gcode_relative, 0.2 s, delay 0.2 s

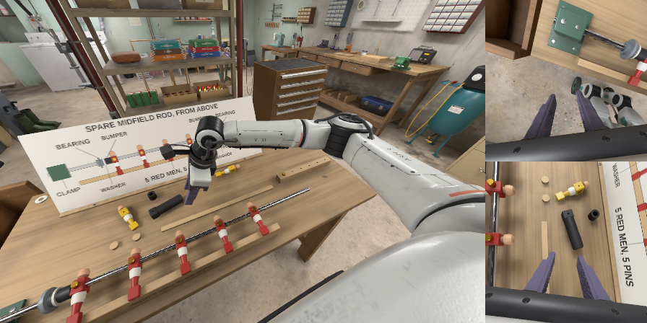R 513 -12 921, 20 35 -91, 97 -20 13, 46. L 239 418 965, -12 -5 -99, 47 -88 -1, 42. Base. Head -25 42. Camera 146 -35 1353, 67 -31 -67, -42 -91 0

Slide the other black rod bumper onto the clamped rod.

T1 G91 G1 X34.5 Y41.5 Z-5.6 A7.6 B0.3 C-5.0 S45.6
